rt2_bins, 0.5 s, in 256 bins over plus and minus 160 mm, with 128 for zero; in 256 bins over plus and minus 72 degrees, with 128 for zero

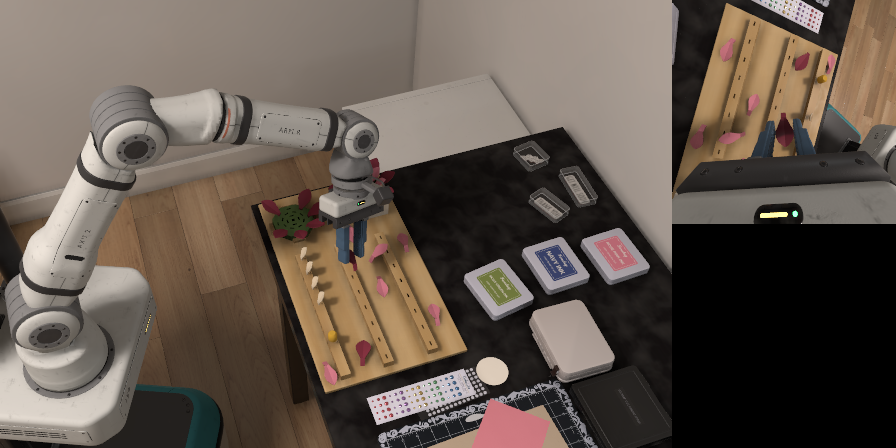R 567 164 105, 2 -39 -92, -70 -67 27, 25. Base. Camera 642 -741 1258, -7 64 -76, 100 9 -2

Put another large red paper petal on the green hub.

0 62 178 128 154 148 188 201 128 128 128
